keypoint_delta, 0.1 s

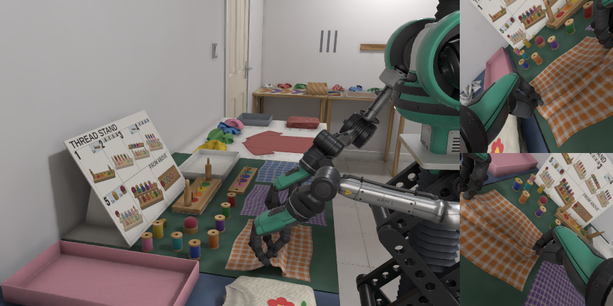R 155 451 890, 1 100 -3, -100 2 10, 0, tips 8 58 120, 17 63 126, 4 71 125, -13 61 121, -28 63 109. L 95 453 701, 1 100 4, 93 0 -36, 0, tips 11 -50 117, 20 -39 121, 4 -56 124, -13 -47 122, -28 -49 109. Base. Camera 496, 0 30 95, 100 -1 0

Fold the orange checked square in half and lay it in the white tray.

R499485501500499499500499499t513530480i503475490m500491497r500500500l500500500 L500485500t508481489i498513491m500507496r500500500l500500500 B500500500
